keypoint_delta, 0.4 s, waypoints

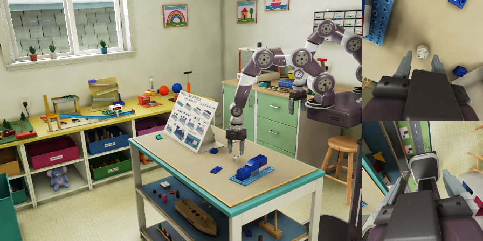R 658 566 1835, 0 100 0, 85 0 53, 94. L 246 671 1519, -1 100 0, -88 -1 47, 49. Base. Camera 731, -2 31 95, 100 5 0

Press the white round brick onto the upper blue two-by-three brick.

R500500500 L500509500 B500500500
